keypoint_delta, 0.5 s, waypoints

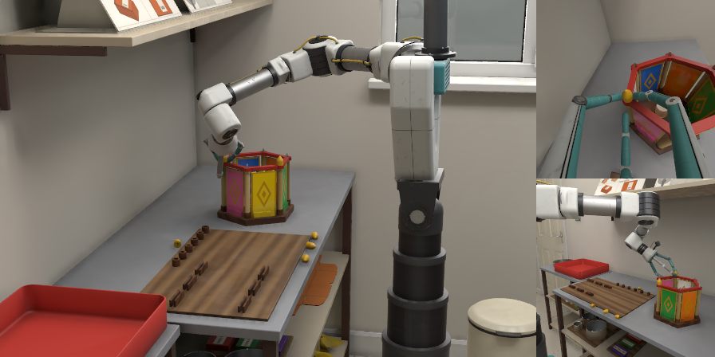R -143 614 2417, -7 56 82, 80 53 -30, 32, tips 0 -12 200, 14 12 200, -31 18 200. Base. Camera 793, 0 27 96, 100 1 0

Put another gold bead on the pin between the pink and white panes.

R500500501487492504514510494t500485497i512508499m500500500 B500500500
